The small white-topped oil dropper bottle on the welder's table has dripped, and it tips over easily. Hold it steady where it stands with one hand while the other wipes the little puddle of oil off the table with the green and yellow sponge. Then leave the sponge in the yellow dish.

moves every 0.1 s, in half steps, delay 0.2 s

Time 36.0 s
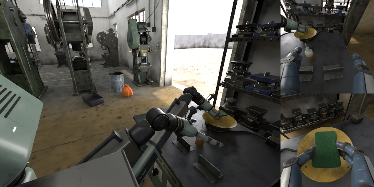C522 R619613432577564503504500400048t500465646i512529647m488531647e555584415 L563589359584546527530500405126t500575646i512426647m488425647e492575336

hold
Rt500506499
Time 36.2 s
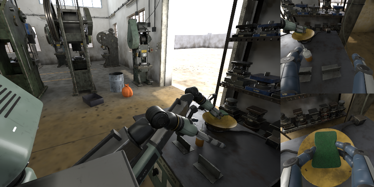C522 R621612433577564504506500400047t500466645i512529647m488531647e557584415 L563587358585546524527500404126t500575646i512426647m488425647e491573335

Rt500504499i500497499m500496499
R497498501t500503500i500498500 L497496501
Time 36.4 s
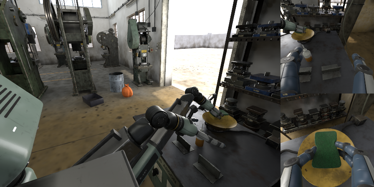C522 R621612433577564505506500400045t500467645i512528647m488530647e557584415 L563587358585546524527500404126t500575646i512426647m488425647e491573336

Re499502502 L497488501e502492501
R499500502t500503500i500499500m500497500e499502502 L497478501e502480501
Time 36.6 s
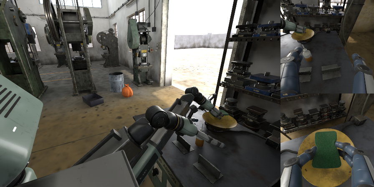C522 R621612433577564505506500400045t500467645i512528646m488530647e557584415 L563587358585546524527500404126t500575646i512426647m488425647e491573336

Re500500500 L499470502e502472501
Re500498500 L499462502e503464499
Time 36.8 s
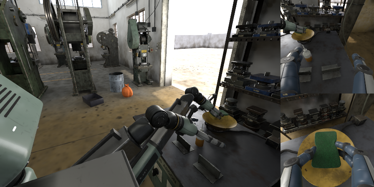C522 R621612433577564505506500400046t500466646i512529647m488530647e557585415 L563587358585546524527500404126t500575646i512426647m488425647e491573336

Rt500503499m500497499e498498499 L498458499e502460501
Re497494498 L498452499e500452500
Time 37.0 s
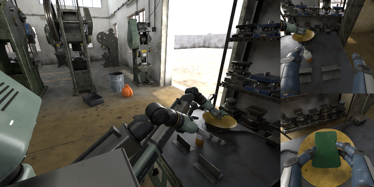C522 R621613433577564505506500400047t500466646i512529647m488531647e557584415 L563584358585546524527500404126t500575646i512426647m488425647e491570336

Re497496498 L498452499e502454501
R497498501e497496498 L497454501e502456501
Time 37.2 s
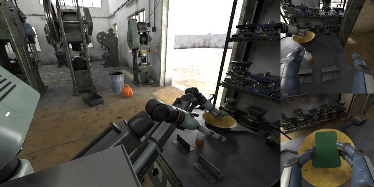C522 R621612433577564505506500400048t500466646i512529647m488531647e557584415 L563580358585546524527500404126t500575646i512426647m488425647e491567336

Rt500506499i500496499m500495499e498496499 L497458501e500460500
R497496501t500507499m500494499e498496499 L497464501e501466503
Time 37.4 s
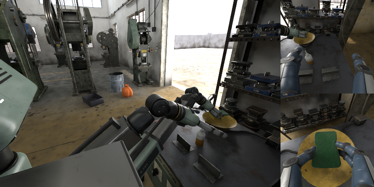C522 R621613433577564505506500400048t500465646i512529647m488531647e557583415 L563576358585546524527500404126t500575646i512426647m488425647e491562336

Rt500508499i500495499 L497472501
Rt500507499e500496500 Le500486500
